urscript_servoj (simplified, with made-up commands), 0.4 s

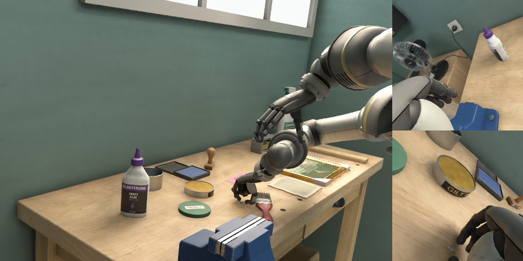R joints 40 67 -53 129 28 -101 108, 451 -327 0, 0 0 -100, 57 -82 0, 9, tips 14 24 90, 15 55 92, 6 37 62, -8 34 55, -18 33 50. L joints 130 22 -95 118 -97 86 -83, 473 -30 284, 0 0 -100, -100 0 0, 81, tips 13 10 103, 18 -89 104, 3 -90 105, -11 -90 102, -24 -88 86. Torso joints 264. Camera 775 787 480, -14 -96 -23, -99 12 9
right: servoj([0.7068, 1.1722, -0.9268, 2.2583, 0.4933, -1.7614, 1.8775])
right: rq_move(226)
right: set_thumb([0.014, 0.024, 0.090])
right: set_index([0.015, 0.055, 0.092])
right: set_middle([0.006, 0.037, 0.062])
right: set_ring([-0.008, 0.034, 0.055])
right: set_little([-0.018, 0.033, 0.050])
left: servoj([2.2756, 0.3796, -1.6591, 2.0589, -1.6976, 1.5028, -1.4530])
left: rq_move(0)
left: set_thumb([0.013, 0.010, 0.103])
left: set_index([0.018, -0.089, 0.104])
left: set_middle([0.003, -0.090, 0.105])
left: set_ring([-0.011, -0.090, 0.102])
left: set_little([-0.024, -0.088, 0.086])
set_torso([0.264])

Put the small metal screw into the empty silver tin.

right: servoj([0.7016, 1.1707, -0.9296, 2.2555, 0.4867, -1.7564, 1.8805])
right: rq_move(246)
right: set_thumb([0.014, 0.029, 0.090])
right: set_index([0.015, 0.050, 0.092])
right: set_middle([0.006, 0.037, 0.063])
right: set_ring([-0.008, 0.034, 0.056])
right: set_little([-0.018, 0.033, 0.051])
